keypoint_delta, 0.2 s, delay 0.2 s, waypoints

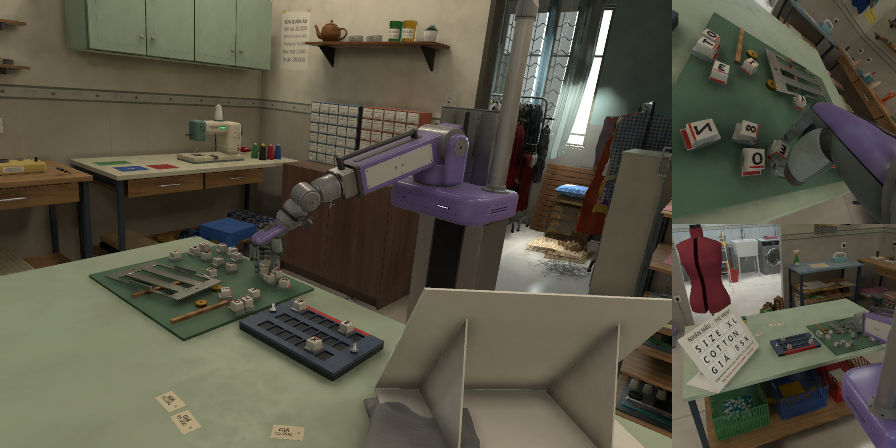R -162 485 1215, 0 100 0, -95 0 -33, 6, tips 15 30 122, 15 66 123, 7 36 87, -9 31 79, -18 32 70. Base. Camera 518, 2 27 96, 100 -8 0

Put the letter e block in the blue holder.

R500490500494500498506500502t501506498i501496499m500498495r500499496l501499496 B499500500
